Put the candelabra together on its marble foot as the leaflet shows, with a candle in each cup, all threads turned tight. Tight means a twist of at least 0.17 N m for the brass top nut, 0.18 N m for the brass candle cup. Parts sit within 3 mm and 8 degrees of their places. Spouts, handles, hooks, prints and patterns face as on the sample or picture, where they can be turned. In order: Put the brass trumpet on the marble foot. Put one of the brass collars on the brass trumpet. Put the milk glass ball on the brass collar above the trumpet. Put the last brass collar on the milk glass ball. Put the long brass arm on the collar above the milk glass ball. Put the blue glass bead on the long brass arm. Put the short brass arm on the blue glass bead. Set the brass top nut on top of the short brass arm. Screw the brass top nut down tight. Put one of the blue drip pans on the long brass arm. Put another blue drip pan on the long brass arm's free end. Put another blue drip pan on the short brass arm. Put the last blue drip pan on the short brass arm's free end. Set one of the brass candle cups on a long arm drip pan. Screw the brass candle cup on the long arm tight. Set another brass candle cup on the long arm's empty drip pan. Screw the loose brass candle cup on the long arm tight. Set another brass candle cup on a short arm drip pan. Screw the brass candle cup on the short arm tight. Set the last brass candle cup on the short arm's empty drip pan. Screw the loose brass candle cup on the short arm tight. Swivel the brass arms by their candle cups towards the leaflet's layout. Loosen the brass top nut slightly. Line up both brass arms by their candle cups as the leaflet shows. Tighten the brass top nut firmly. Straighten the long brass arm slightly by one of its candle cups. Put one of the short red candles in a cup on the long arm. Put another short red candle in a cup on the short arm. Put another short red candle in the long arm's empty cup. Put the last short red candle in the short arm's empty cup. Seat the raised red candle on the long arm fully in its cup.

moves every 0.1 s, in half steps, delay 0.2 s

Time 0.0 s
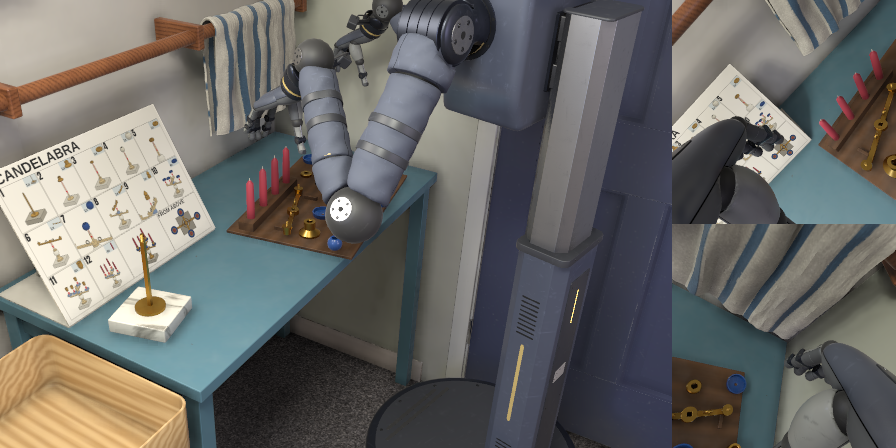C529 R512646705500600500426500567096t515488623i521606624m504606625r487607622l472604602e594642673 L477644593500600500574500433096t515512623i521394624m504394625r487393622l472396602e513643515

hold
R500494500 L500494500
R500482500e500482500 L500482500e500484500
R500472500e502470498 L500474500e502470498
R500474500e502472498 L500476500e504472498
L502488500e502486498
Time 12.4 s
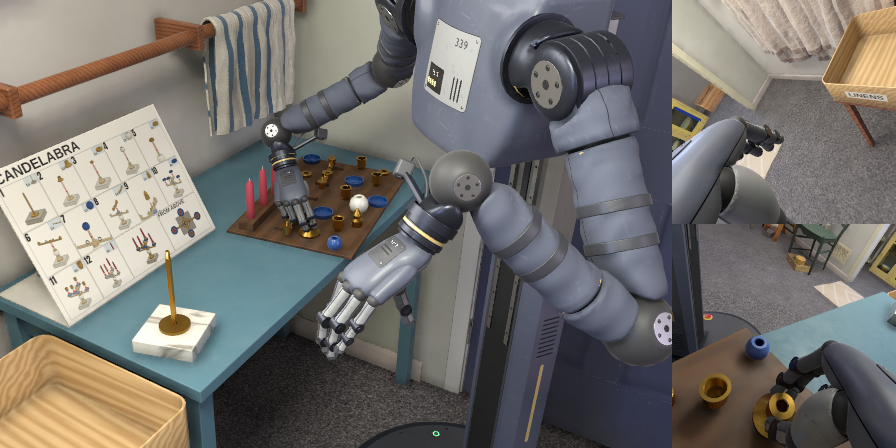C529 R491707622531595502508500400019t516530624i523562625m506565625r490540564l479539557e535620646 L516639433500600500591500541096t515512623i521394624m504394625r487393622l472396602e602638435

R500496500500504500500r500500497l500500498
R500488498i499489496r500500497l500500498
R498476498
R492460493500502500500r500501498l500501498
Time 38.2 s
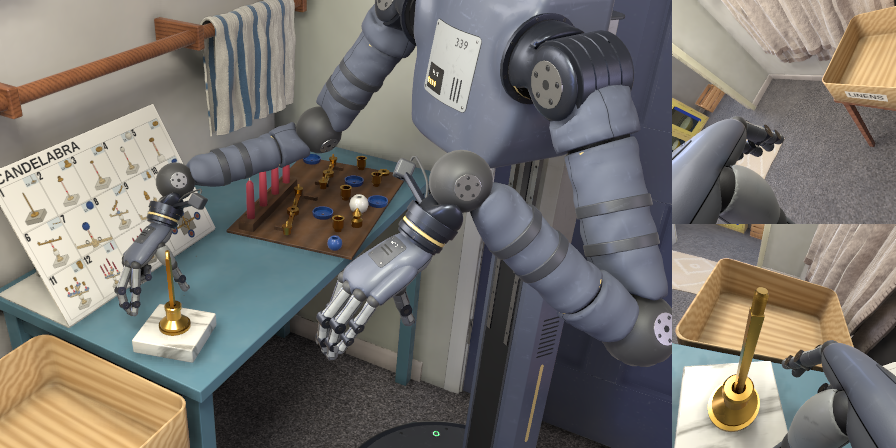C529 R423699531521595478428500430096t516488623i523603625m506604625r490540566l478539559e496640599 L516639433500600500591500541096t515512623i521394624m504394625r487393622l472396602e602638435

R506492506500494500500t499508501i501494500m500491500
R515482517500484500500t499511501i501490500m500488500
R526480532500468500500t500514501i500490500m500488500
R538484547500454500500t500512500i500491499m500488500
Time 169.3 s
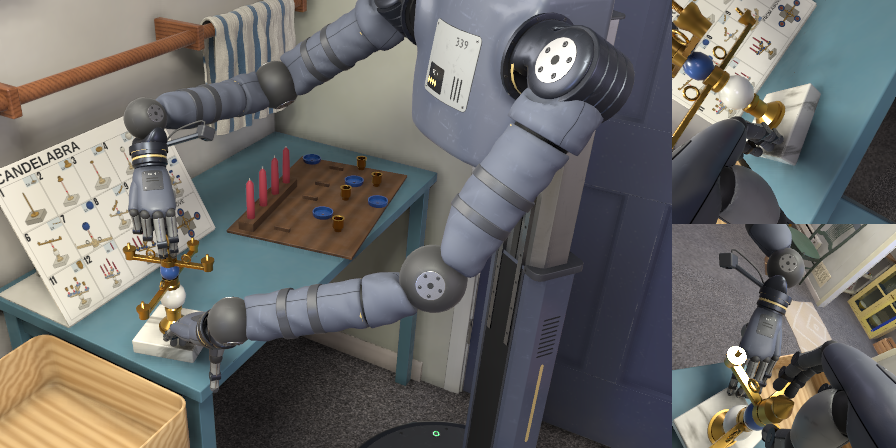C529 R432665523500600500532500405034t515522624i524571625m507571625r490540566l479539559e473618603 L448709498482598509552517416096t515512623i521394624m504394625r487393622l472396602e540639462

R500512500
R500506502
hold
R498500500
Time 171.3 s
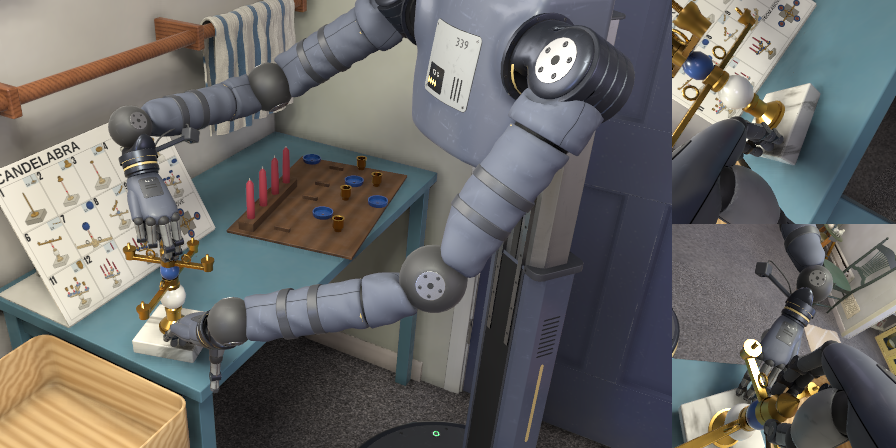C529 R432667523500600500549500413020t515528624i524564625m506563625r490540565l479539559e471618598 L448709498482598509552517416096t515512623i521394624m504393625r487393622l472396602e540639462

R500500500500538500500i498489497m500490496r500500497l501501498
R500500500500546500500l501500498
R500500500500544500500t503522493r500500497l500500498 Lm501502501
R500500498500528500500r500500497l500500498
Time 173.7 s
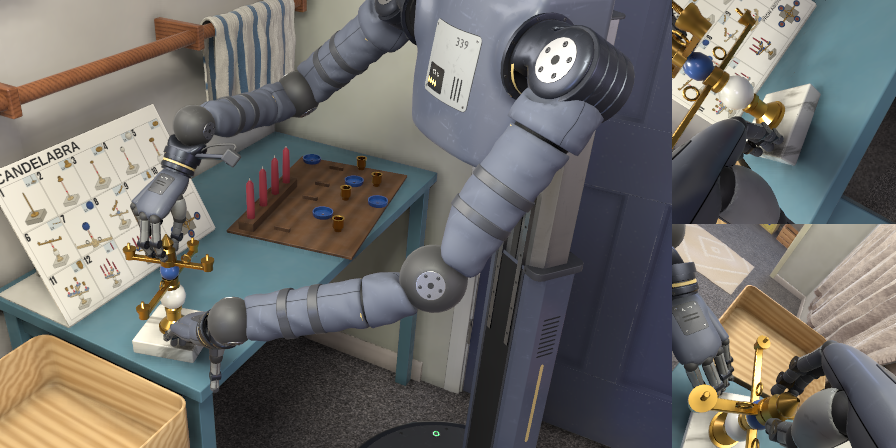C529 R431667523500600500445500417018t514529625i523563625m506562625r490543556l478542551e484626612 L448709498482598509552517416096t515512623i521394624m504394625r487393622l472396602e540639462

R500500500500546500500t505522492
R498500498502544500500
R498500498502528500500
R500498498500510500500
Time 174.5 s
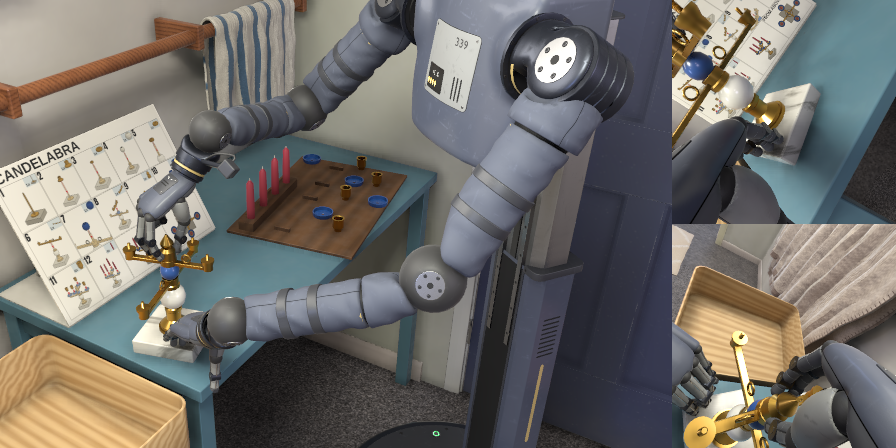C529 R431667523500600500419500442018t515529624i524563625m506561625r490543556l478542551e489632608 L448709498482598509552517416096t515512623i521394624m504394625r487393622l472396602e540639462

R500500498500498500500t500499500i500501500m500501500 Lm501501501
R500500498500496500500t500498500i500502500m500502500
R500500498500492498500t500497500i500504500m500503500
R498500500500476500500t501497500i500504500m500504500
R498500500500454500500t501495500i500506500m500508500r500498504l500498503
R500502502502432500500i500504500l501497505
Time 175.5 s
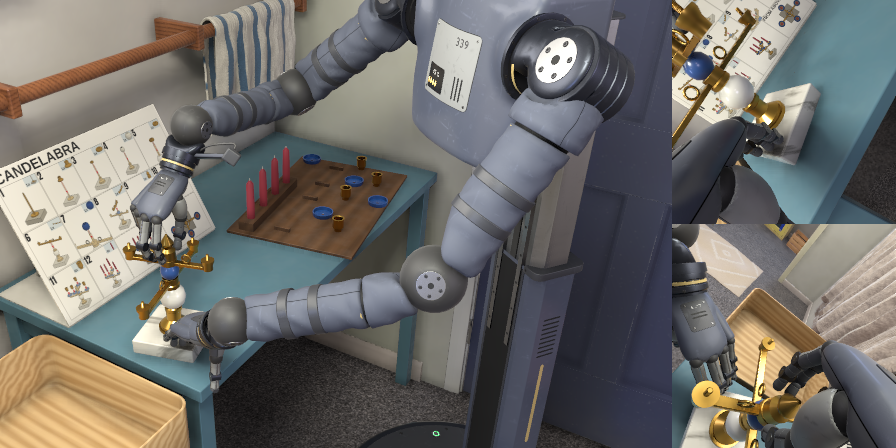C529 R432667523500600500458500409035t515521625i524571625m506572625r490541560l478540555e482624612 L448709498482598509552517416096t515512623i521394624m504393626r487393622l472396602e540639462

R500500500500412500500l500500502
R500498498500426500500r500500502
R500500498500444498500r500500502
R500500500500468500500
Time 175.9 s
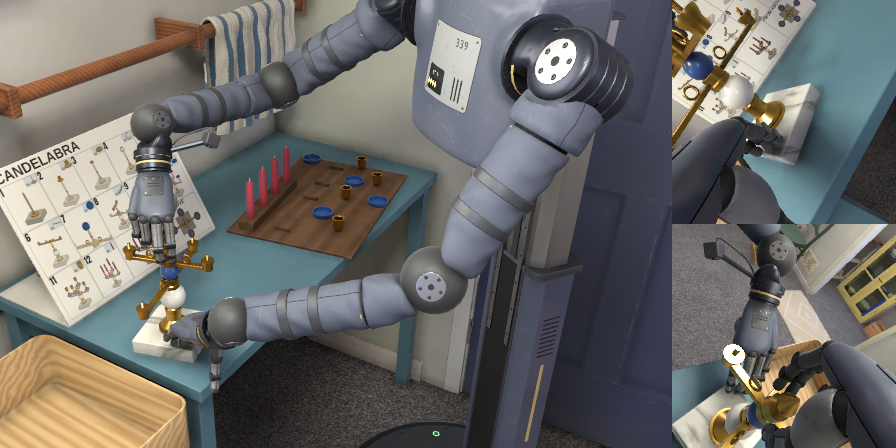C529 R431667523500600500515500401034t515522625i524571625m506572625r490541563l479539559e474619605 L448709498482598509552517416096t515512623i521394624m504393625r487393622l472396602e540639462

hold
R500500502500498500500 Li500501501
Lm501502501
Li501500500
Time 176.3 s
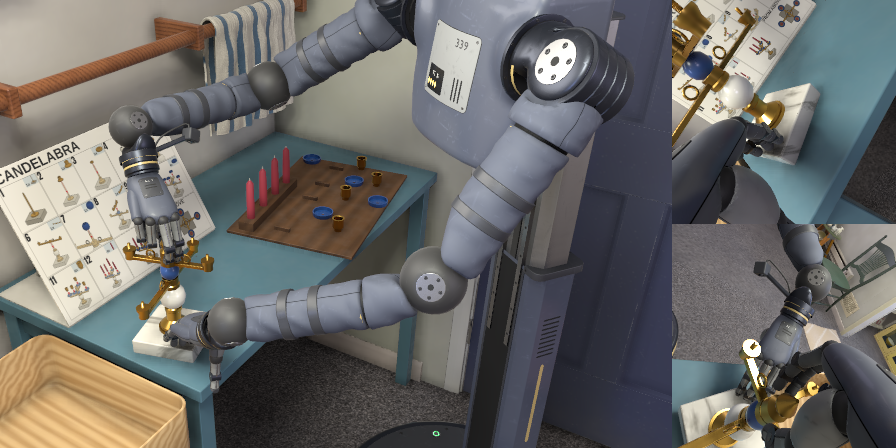C529 R432667523500600500548500412034t515522625i524571625m506572625r490541566l479539560e471617599 L448709498482598509552517416096t515512623i521394624m504393625r487393622l472396602e540639462

Rt500505500i500496500m500496500
R500502498t500506500i500495500m500495500 Lm501502501
R500504500500498500500i500495500m500495500
R500504500t499500500i500495500m500495500
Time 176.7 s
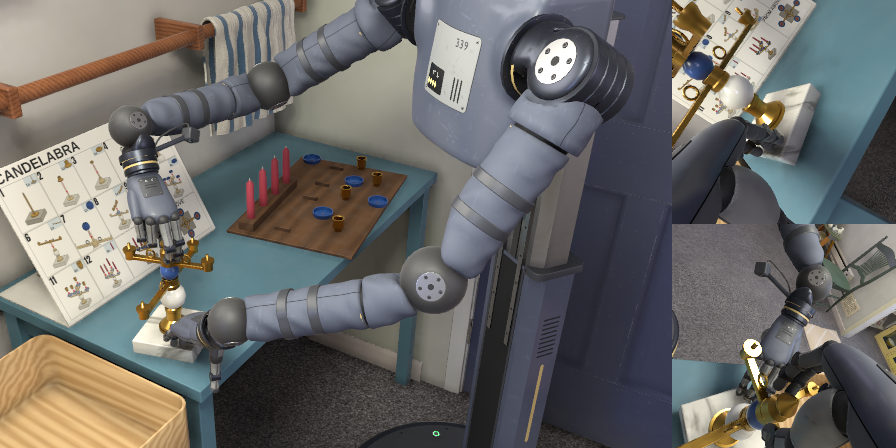C529 R432667523500600500548500413032t515523625i524570625m506571625r490541566l479539560e471617598 L448709498482598509552517416096t515512623i521394624m504393625r487393622l472396602e540639462

R500502498500498500500i500495500m500495500
Ri500495500m500495500 Li499500500
R498500500500502500500i500495500m500495500
Ri499500500m500495500
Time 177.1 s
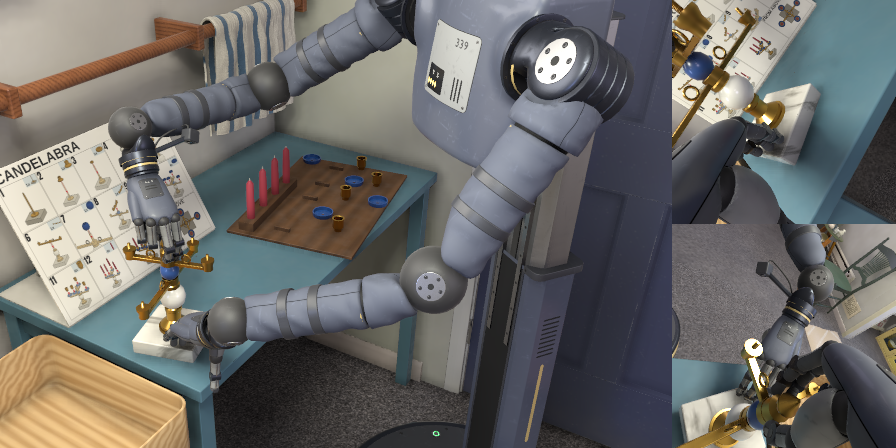C529 R432667523500600500550500413023t515525625i524564625m506564625r490541566l479539560e471617598 L448709498482598509552517416096t515512623i522394624m504394625r487393622l472396602e540639462

R498500502500502500500t500503500i499498500m500499500
Rt501511498i499494498m500497498r500500499l500500499
R500502502500502500500t502517495i499491497m500494496r500500497l501500497
R500502502500518500500t501517495i499490496m499492496
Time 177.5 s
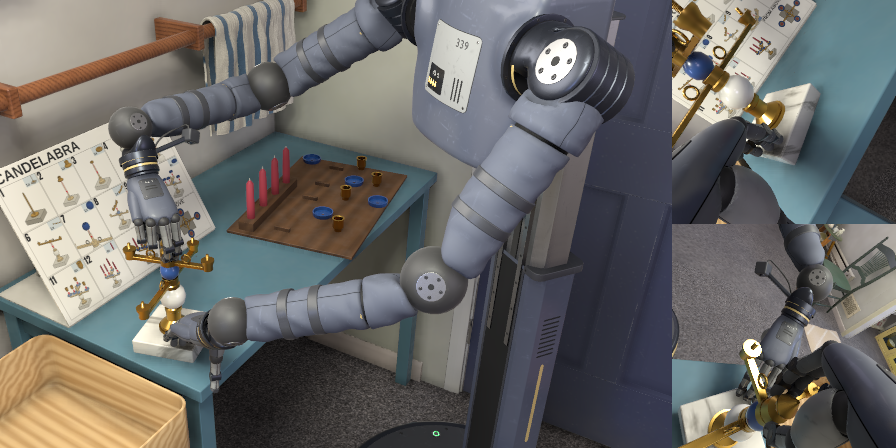C529 R432667522500600500549500413022t515525625i524562626m506561626r490541566l479539560e471617598 L448709498482598509552517416096t515512623i521394624m504393625r487393622l472396602e540639462

R500500500500538500500i499491497r500500497l501501497
R500500500500546500500t502515496r500500497l501500498 Lm500503501
R500500502498544500500t503515496l500500498
R500500500498528500500t504516496i498491497r500500497l500500498
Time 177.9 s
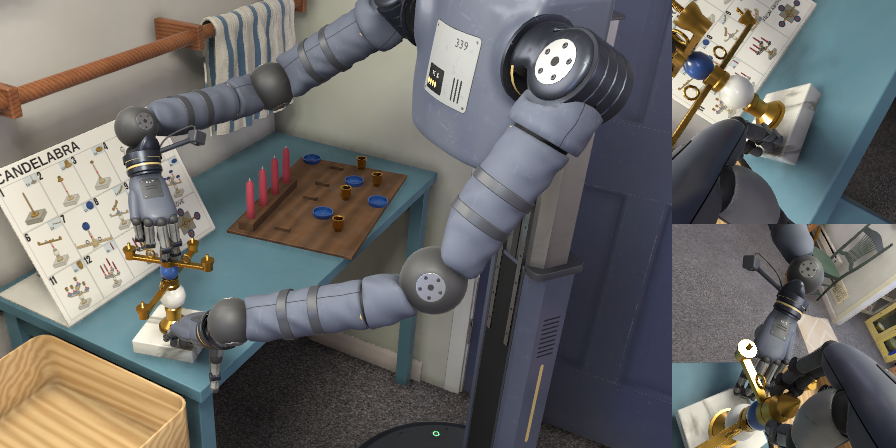C529 R432667523500600500540500408019t514527624i524561625m506560625r490541563l479539557e473618602 L448709498482598509552517416096t515512623i521394624m504393625r487393622l472396602e540639462

R500500500t504518495i498490497m500492497l500500498
Rt504520494i497488496m500491496r500501497l500501498
Rt503515496i498491497m500493497l500501498
R500500500500504500500r499501498
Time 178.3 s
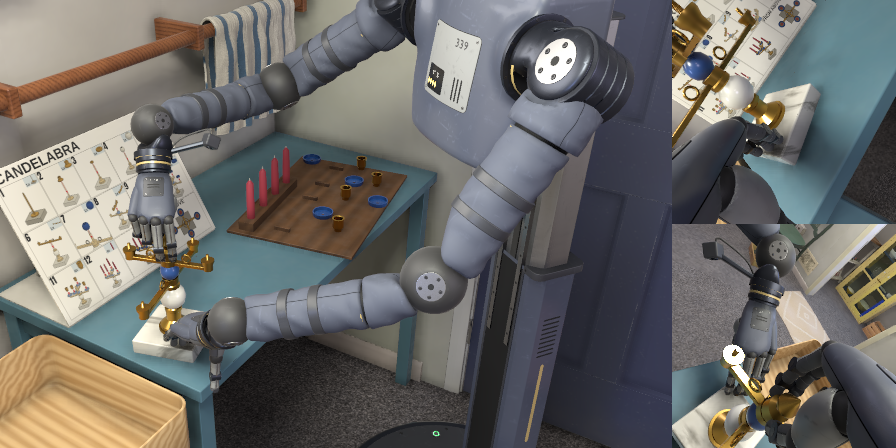C529 R432667523500600500515500401018t514527624i524561625m506560625r490541559l479540554e475620606 L448709498482598509552517416096t515512623i521394624m504394625r487393622l472396602e540639462

R500500500500520500500r499501498l500501499
R500500500500538500500l500501499
R500500500500546500500t503516496r500501499
R500500500500544500500
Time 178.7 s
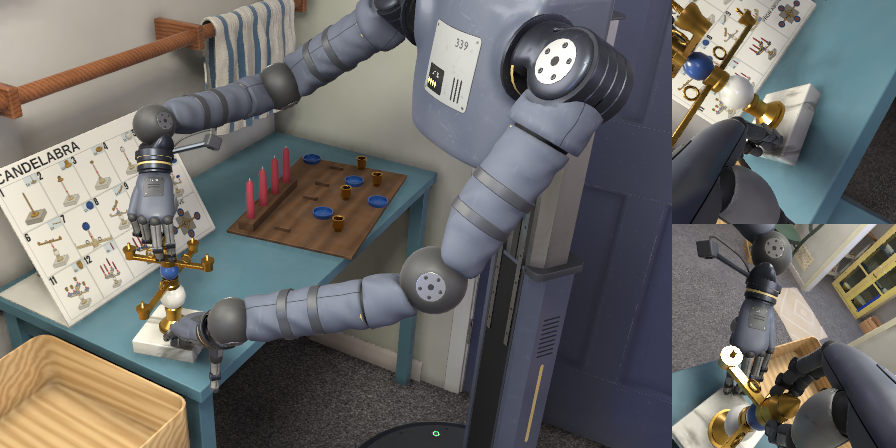C529 R431667523500600500508500400018t514527624i524561625m506560625r490542557l479541552e476620607 L448709498482598509552517416096t515512623i521394624m504394625r487393622l472396602e540639462

R500498500500528500500t504518495i498489497m500492497
Rt504521494i498488496m500491496r500501500
Rm500490496
R500500500500500500500 Lm500502500
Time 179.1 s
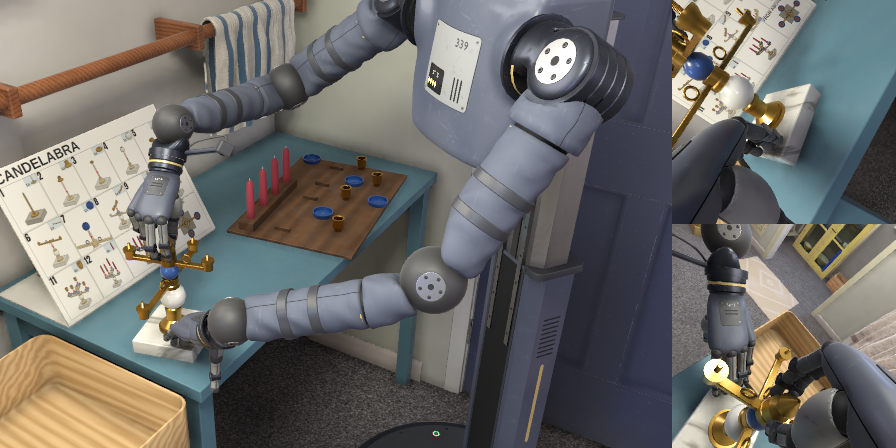C529 R431667523500600500479500402018t514527624i524561626m506560625r490542556l478542551e479622611 L448709498482598509552517416096t515512623i521394624m504394625r487393622l472396602e540639462

R500500500500504500500t503515496i498491497m499494497
R502500500500520500500
R500500500500538500500
R500500500500546500500t504517495m500493497
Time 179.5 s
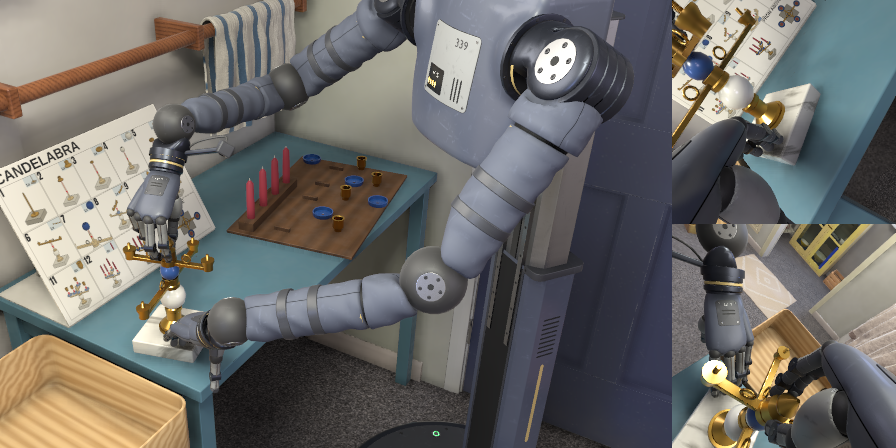C529 R431667523500600500477500403018t514527624i524561626m506560625r490543556l478542551e480622612 L448709498482598509552517416096t515512623i521394624m504394625r487393622l472396602e540639462

R500500500500546500500t504519495i498489497m500492497 Li501500500m501502501
R500500500500528500500t504521494i498488496
Rt504522493m500491496
Rt503518495i498489496m500492497 Lm501502501
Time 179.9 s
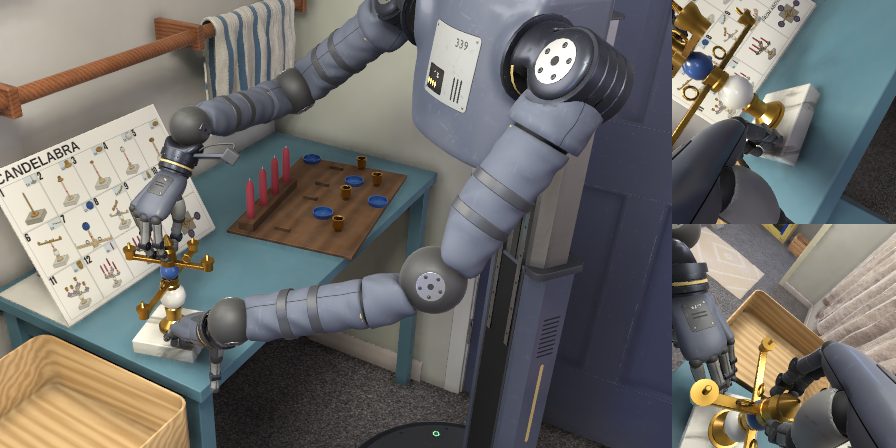C529 R431667523500600500448500415018t514527624i524561626m506560625r490543556l478542551e483625613 L448709498483598509552517416096t515512623i521394624m504394625r487393622l472396602e540639462

Rt503515496i498491496m500494497
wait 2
R502500498i499490497 Lm500502501
hold
Rt503516495m500493497
Rt503518495i498489497m500492497
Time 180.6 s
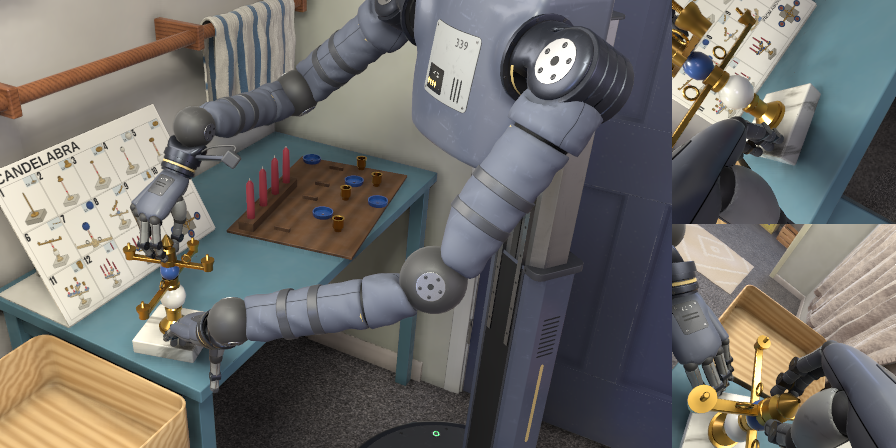C529 R431668523500600500445500417018t515527624i524561625m506560625r490543556l478542551e484625612 L448709498482598509552517416096t515512623i522394624m504394625r487393622l472396602e540639462

Rt503520494i498488496m500491496
R504500498t503521493
R504500498500512498500
R502500498500530498500i498488496
R502500498500544500500
R502500498500548500500
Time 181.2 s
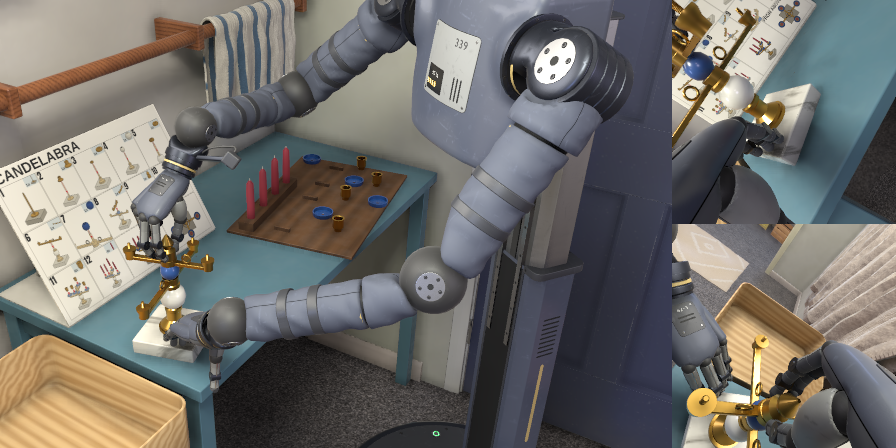C529 R431668523500600500439500421018t513528624i524561626m507560625r490543556l478542551e484626612 L448709498482598509552517416096t515512623i522394624m504394625r487393622l472396602e540639462

R502500498500538500500
R502500498500518500500t506521494m499490496 Lm501501501
hold
hold
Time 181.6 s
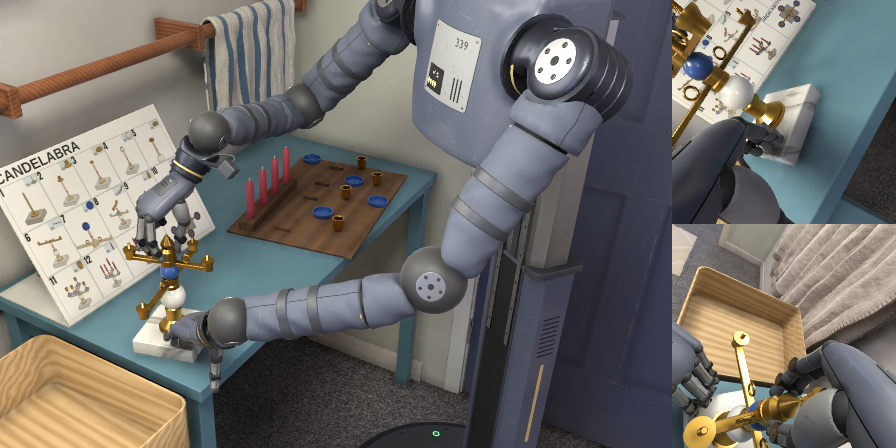C529 R431668523500600499419500442018t513528624i524561625m507560625r490543556l478542551e488631609 L448709498482598509552517416096t515512623i522394624m504394625r487393622l472396602e540639462

Rt502511497i499494498m500495498
R502500498500498500500t499500500i500499500m501500500
R502500498500496500500t499499500i500501500m500502500
R502500498500492500500t500498500i500503500m500503500
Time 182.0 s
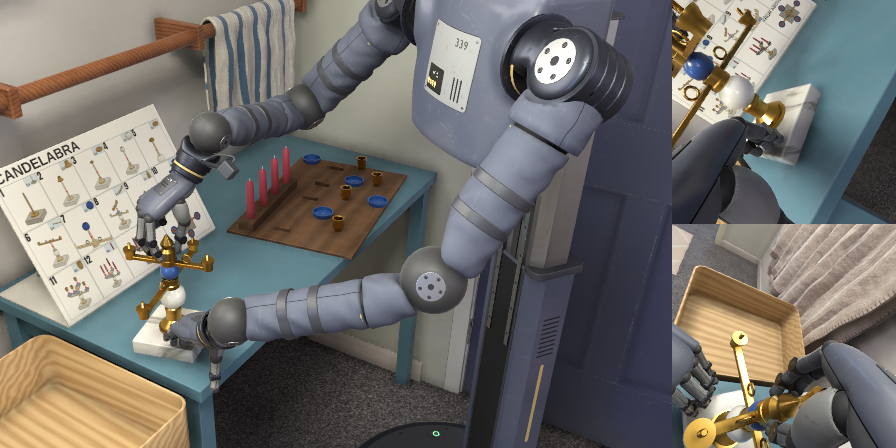C529 R431668523500600500419500442019t514527624i524561626m506560625r490543556l478542551e488631608 L448709498482598509552517416096t515512623i522394624m504394626r487393622l472396602e540639462

R502500498500476500500t501497500i500504500m500503500
R500500500500456500500t501493500i500509500m500509500r500499502l500499501 Lm500501500
R500502502502434498500t501496500m500509500r500500504l500499503
R500502502500418498500t501499500r500499504l500499503
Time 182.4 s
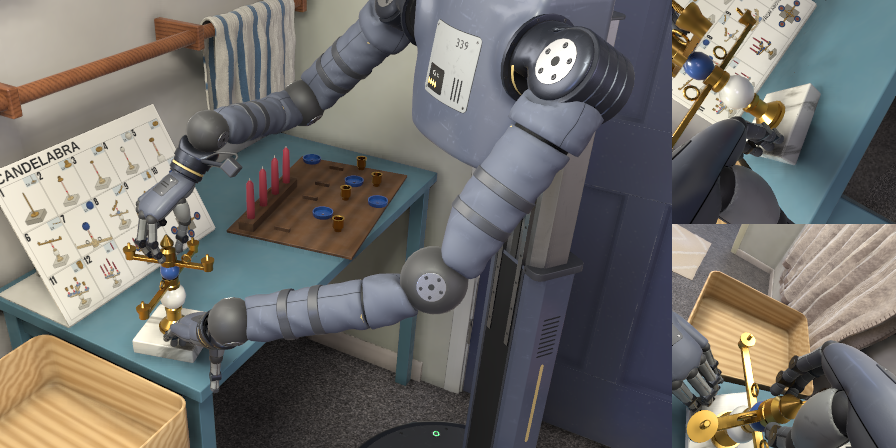C529 R432667522500600499424499435025t513525624i524564626m506564625r490543556l478542551e487630610 L448709498482598509552517416096t515512623i522394624m504393626r487393622l472396602e540639462

R498500500498412500500i499501500m500501500r500497504l501498505
R496498500498412500500r500497504l500500503 Lm500502501
R498498500500412500500t501501500r500498504l500500503
R500500498500414500500r500500502l500500502
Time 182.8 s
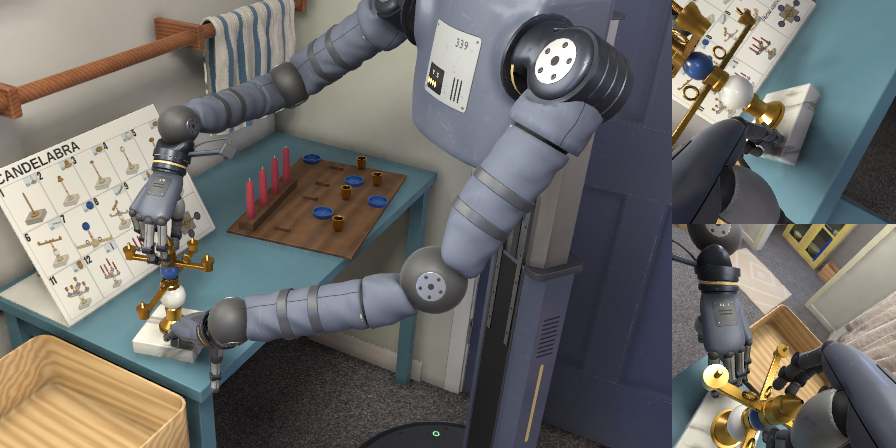C529 R432668523500600500481500402035t514521624i524572626m506572625r490540561l478539556e480621612 L448709498482598509552517416096t515512623i522394624m504393625r487393622l472396602e540639462

R500500500500426500500r500500502
R500498500498442500500 Lm501502501
R500500500498468500500r500501502l501500501
R498500500500490500500
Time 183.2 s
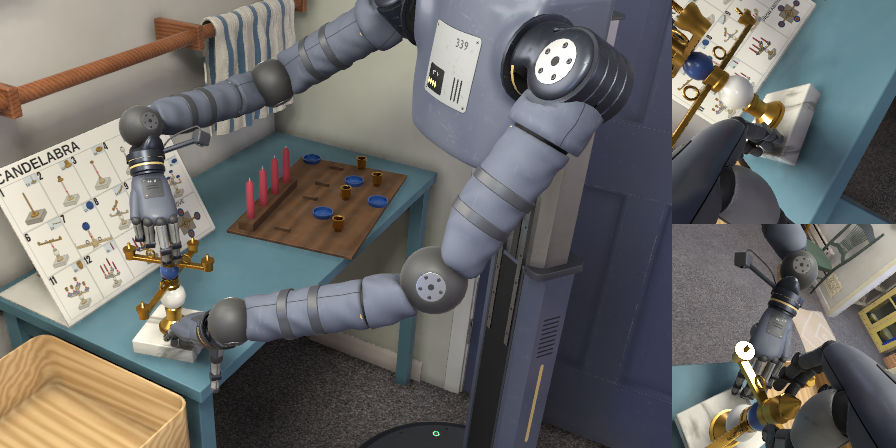C529 R432667523500600500539500408034t515522624i523571626m506571625r490539565l478540558e472617603 L448709498482598509552517416096t515512623i522394624m504393625r487393622l472396602e540639462

hold
hold
R500502500
hold
Lm500502500
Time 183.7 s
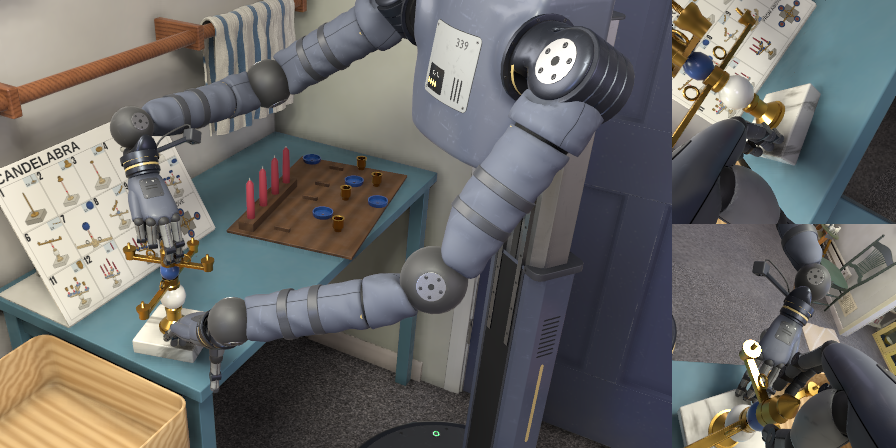C529 R432667523500600500547500412034t515522624i523571626m506571625r490540566l479540559e470616599 L448709498482598509552517416096t515512623i522394624m504393625r487393622l472396602e540639462

R498502502
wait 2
Li499500500
Lm501502501
R498500500500498500500t500505500i500494500m500495500
hold
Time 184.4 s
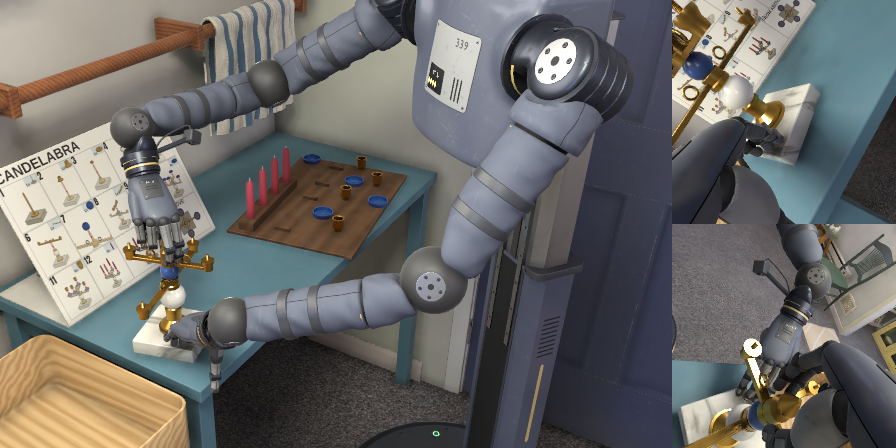C529 R432668523500600500547500412034t515522624i523571626m506571625r490540566l479540559e470617599 L448709498482598509552517416096t515512623i521394624m504393625r487393622l472396602e540639462

R500498498502498500500i500493500m500495500
R500498498502496500500t500501500i500493500m500495500
R500498498500498500500t500499500i500493500m500495500
Ri500497500m500495500
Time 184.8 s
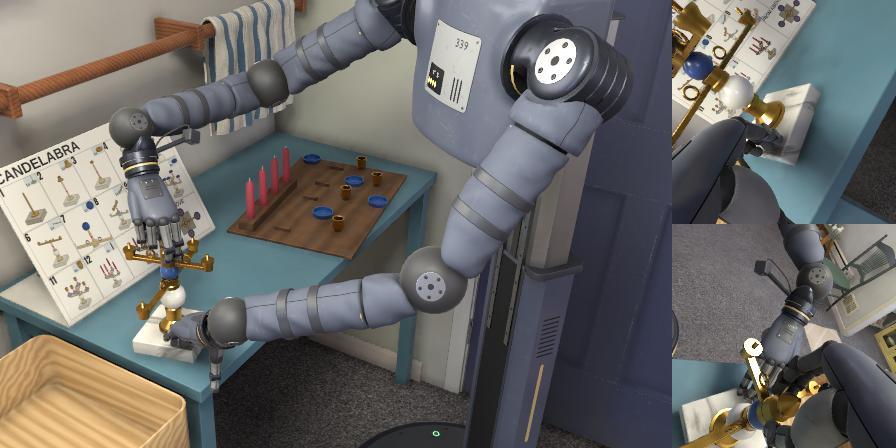C529 R432668523500600500548500412025t515526624i524565626m506567625r490540566l479540559e470616599 L448709498482598509552517416096t515512623i521394624m504394625r487393622l472396602e540639462

R498500500500502500500i500499499m500495500
R498500502500504500500m500494500 Lm501503501
Rt501509498i499492498m500497498r500500499
R498502502500500500500t501516496i499489497m499494496r500500497l500500497
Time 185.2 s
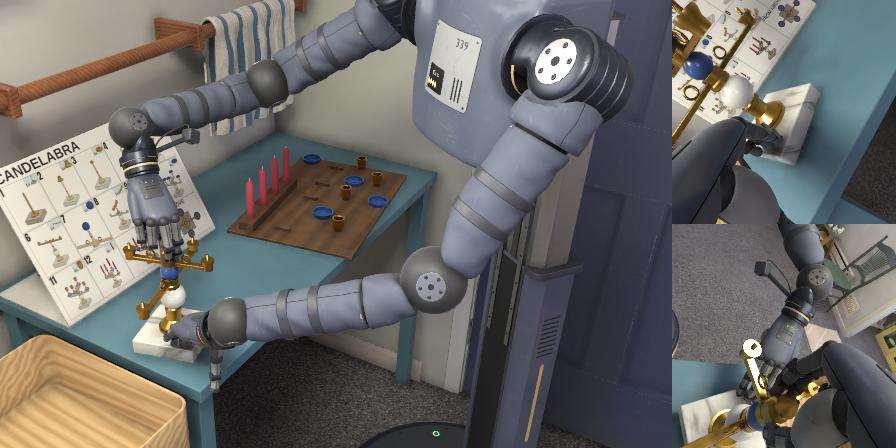C529 R432667522500600500548500412023t515524625i524562626m506561626r490540566l479540559e470616599 L448709498482598509552517416096t515512623i521394624m504393625r487393622l472396602e540639462

R498502502500508500500t502519495i498488497m499492495
R498500502500528500500t502520495i498488496m499491496r500500497
R498500502500544500500t502521494i497488496m500491496r500500497l501500498
R498500502500548500500l501501498
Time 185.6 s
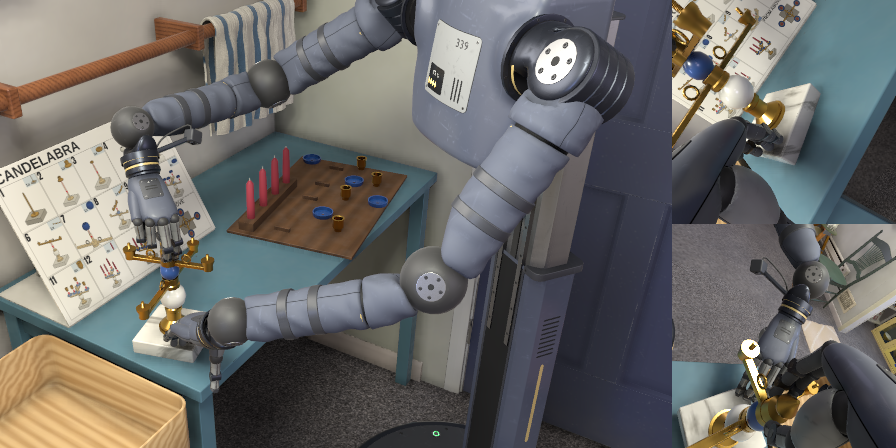C529 R432667522500600500545500411019t515526624i525560626m506560625r490540564l479540557e471617600 L448709498482598509552517416096t515512623i521394624m504393625r487393622l472396602e540639462

R498500500500538500500t502521493i497487495r500500497l500501498
Rm499490495r500500497l500500498
Lm500503501
Rt503521494r500501497l500501498
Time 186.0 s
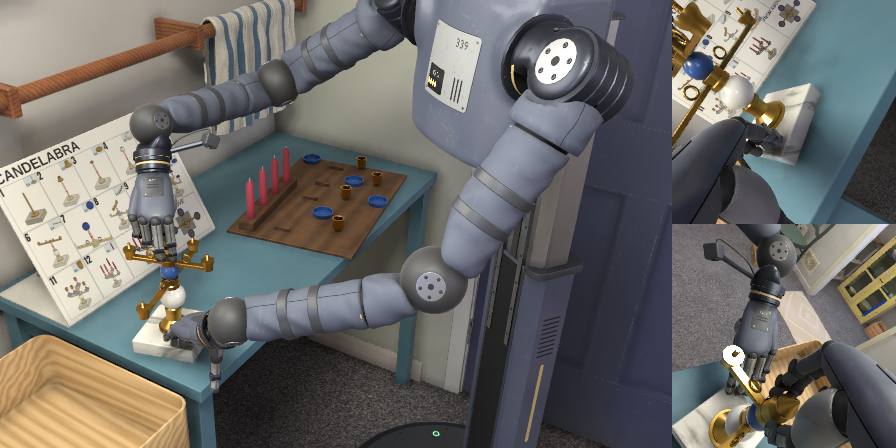C529 R432667523501600500515500401019t514526624i524560626m506561625r490540561l479540554e474618606 L448709498482598509552517416096t515512623i521394624m504393625r487393622l472396602e540639462

hold
R500500502500512500500
R498500502500532500500m500491496r499501499l500501499
R498500502500544500500
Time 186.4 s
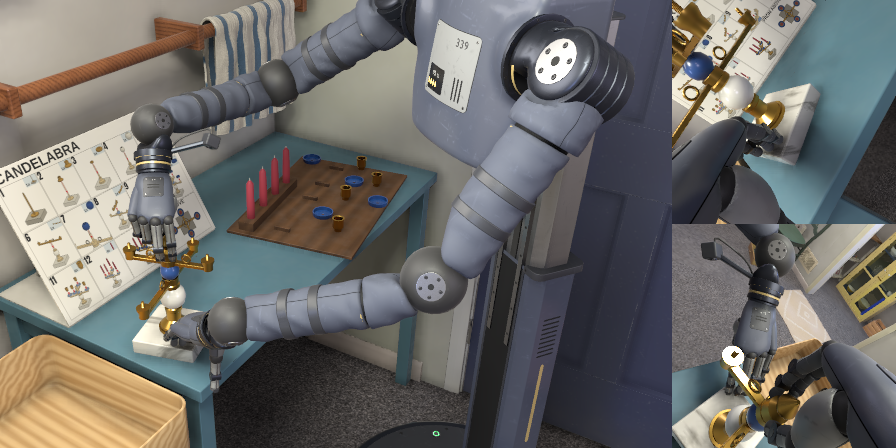C529 R432667522500600500514500401019t514526624i524560626m505560625r491541557l479541552e474618607 L448709498482598509552517416096t515512623i521394624m504394625r487393622l472396602e540639462

R500500502500546500500
R500500500500536500500r500502499
R500500500500518500500
Lm501503501
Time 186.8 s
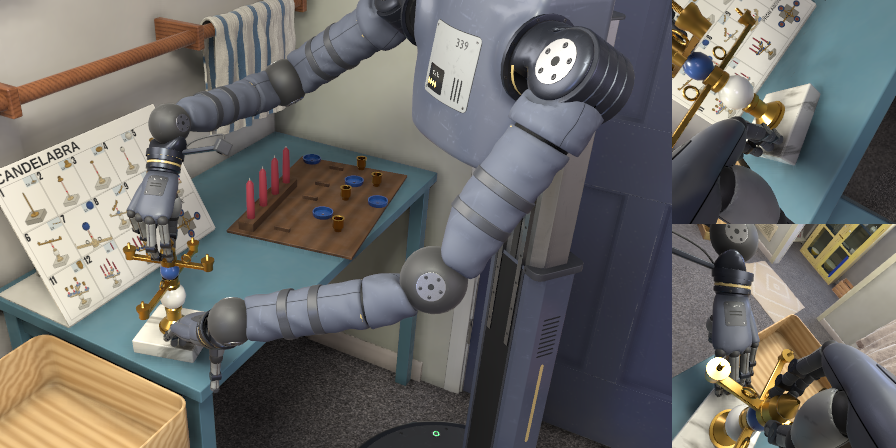C529 R432667523501600500485500401019t515526624i524560626m506560625r490542556l478542551e478620611 L448709498482598509552517416096t515512623i521394624m504393625r487393622l472396602e540639462

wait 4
R500498502
hold
hold
R500498502500520500500
R500498502500540500500 Lm500503500
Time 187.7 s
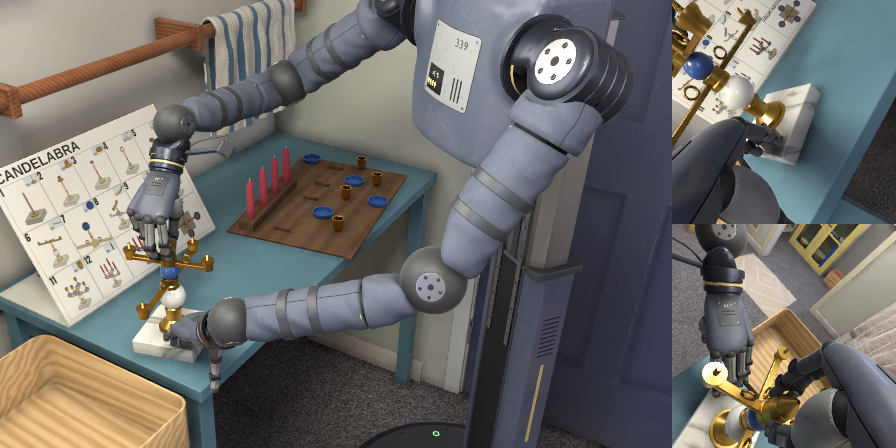C529 R432667523501600500477500403019t514526624i524560626m506561625r490543556l478542551e478620612 L448709498482598509552517416096t515512623i521394624m504394625r487393622l472396602e540639462

R500498502500548502500
R500498500500546502500
R500498500500528500500
Li501500500
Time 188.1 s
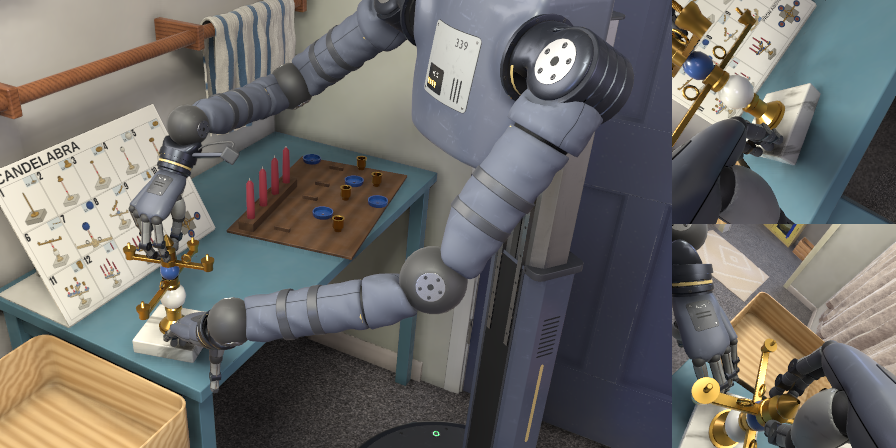C529 R431667523500600500455500411019t514526624i524560626m506561625r490543556l478542551e481622614 L448709498482598509552517416096t515512623i521394624m504393625r487393622l472396602e540639462

hold
Lm500503501
R500498500500504500500
R500498500502520500500 Lm500503502
R500498500502538500500
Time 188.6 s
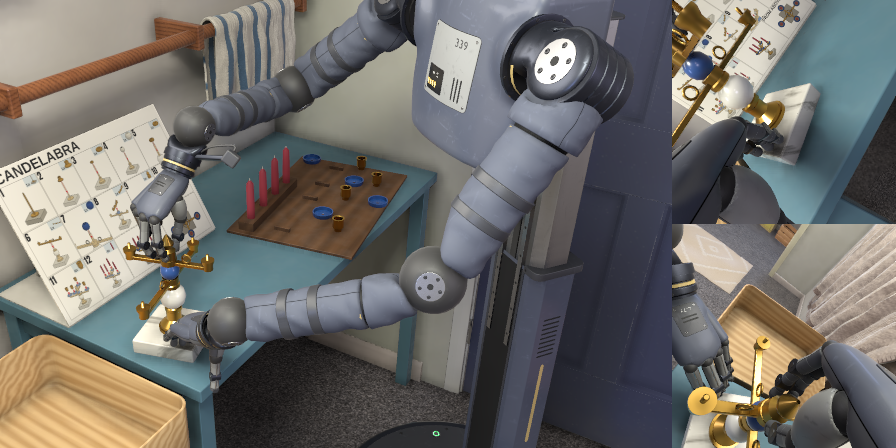C529 R431667523500600500444500417019t514526624i524560626m506561625r490543556l478542551e482624613 L448709498483598509552517416096t515512623i521394624m504394625r487393622l472396602e540639462

R500498502500546500500
R500498500500544500500
R500498500500528500500
hold
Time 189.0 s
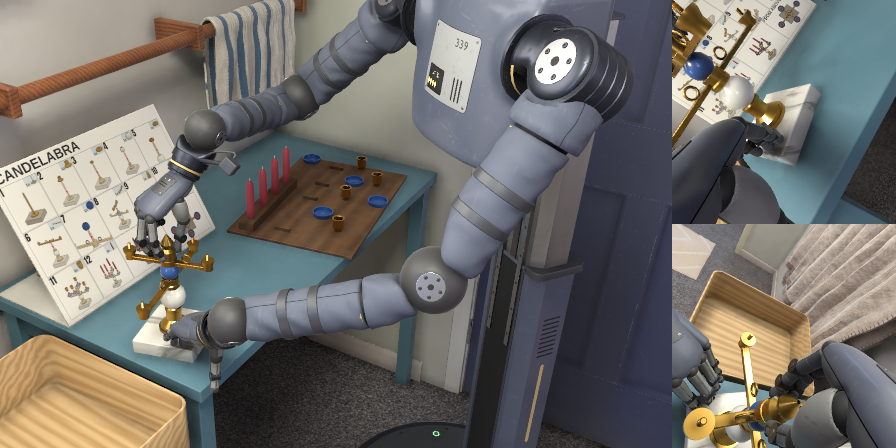C529 R431667523500600500423500436019t514526624i524560626m506561625r490543556l478542551e485627611 L448709498482598509552517416096t515512623i521394624m504394626r487393622l472396602e540639462

hold
Rt503516496i498490497m500492497
R500498500500498500500t501506499i499497499m500497499 Lm500503500
Rt500499500i500501500m500501500
R502500500500494500500t500498500i500502500m500502500
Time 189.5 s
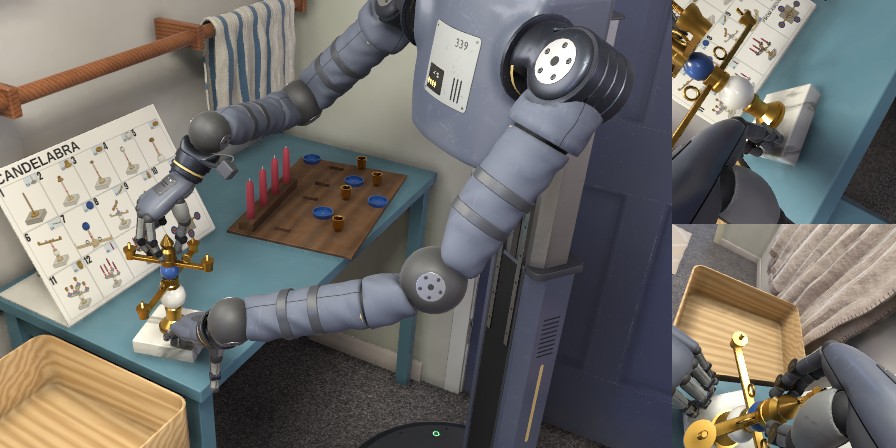C529 R431667523500600500418500443019t514526624i524560626m506561625r490543556l478542551e486629609 L448709498482598509552517416096t515512623i521394624m504394626r487393622l472396602e540639462

R502500500502474500500t500497500i500503500m500503500
R500500500502452500500t500496500i500504500m500504500 Lm501503501
R500500500500434500500t501496500i500510500m500508500r500498503l501498503
R500500500500418500500t501499500i500508500r500499503l500499503
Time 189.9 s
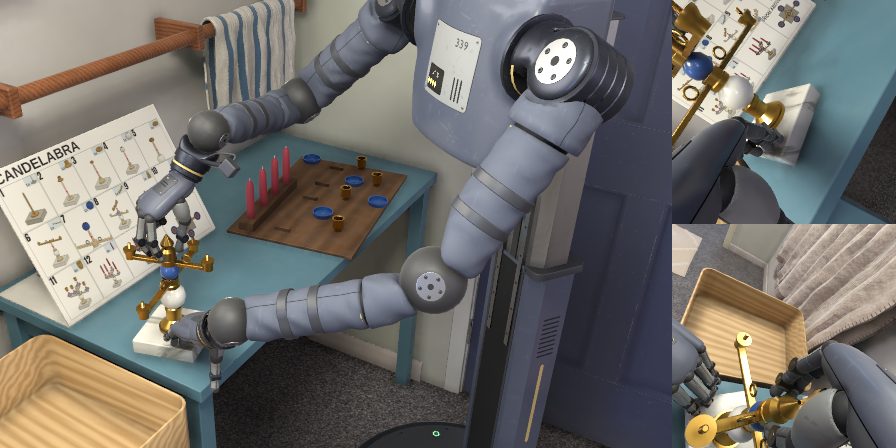C529 R432667523500600500424500435024t514524624i524563626m506563626r490543556l478542551e485628610 L448709498482598509552517416096t515512623i521394624m504394625r487393622l472396602e540639462

R500500502500412498500t501501500i500505499r500498506l500499504
R498500500498410498500r500499503l500499502
R498500500498410500500l500499502
R500500498498414500500r500500502l501499504
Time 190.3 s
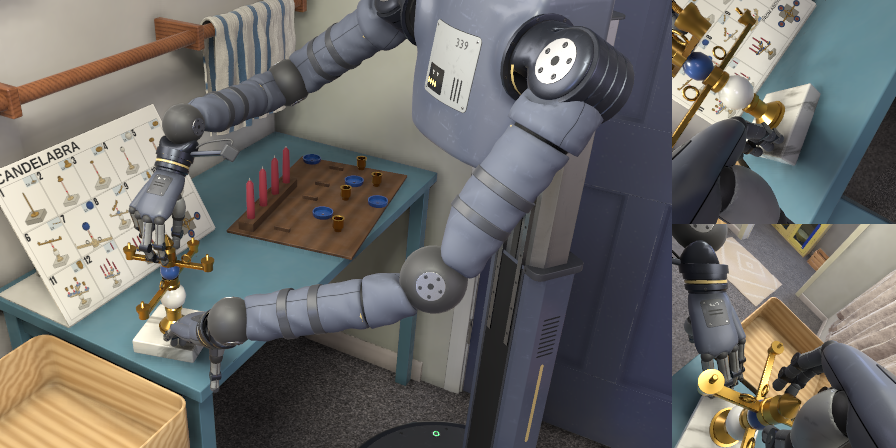C529 R432667523500600501472501404035t515521624i524571626m506571626r490542560l478541554e478619613 L448709498482598509552517416096t515512623i521394624m504394625r487393622l472396602e540639462

R500500498500426500500
R500500498500442500500r500500502l501499503
R500500500500466500500r500500502
Rr500500502
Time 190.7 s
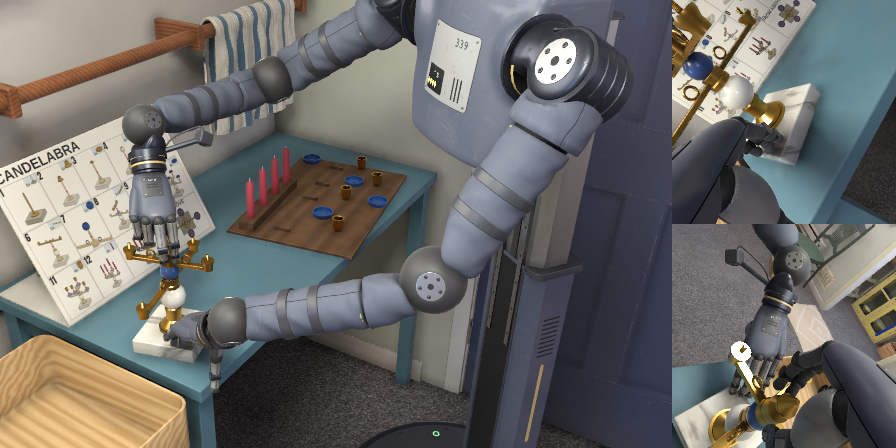C529 R432667523500600500534500406034t515522624i524571625m506571626r490541563l479539558e471616603 L448709498482598509552517416096t515512623i522394624m504394625r487393622l472396602e540639462

hold
Rr500499501
Rt500504500i500497500m500495499
R500502500t500505500i500496500
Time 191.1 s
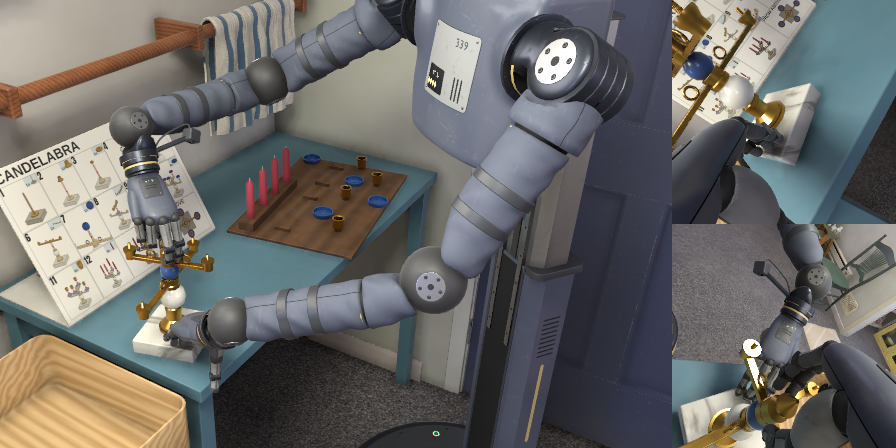C529 R432667523500600500548500412034t515522624i524571625m506571626r490541565l479539560e470615600 L448709498482598509552517416096t515512623i522394624m504393625r487393622l472396602e540639462

R500502502500498500500t500505500i500496500m500495500
R500502502t500504500i500496500m500496500
R500500500500498500500t500499500i500496500m500496500
Ri500496500m500495500
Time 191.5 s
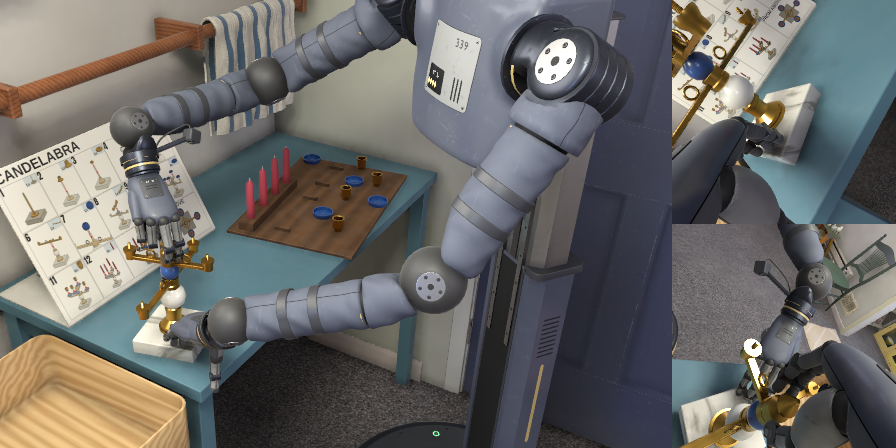C529 R432667523500600500548500412026t515526624i524568625m506567625r490540566l479539560e470615600 L448709498482598509552517416096t515512623i522394624m504394625r487393622l472396602e540639462

Ri500496500m501500500
R498502500500502500500i500496500
R498502502500504500500i500496500
R500500502500502500500t501504499i499499499m500497499
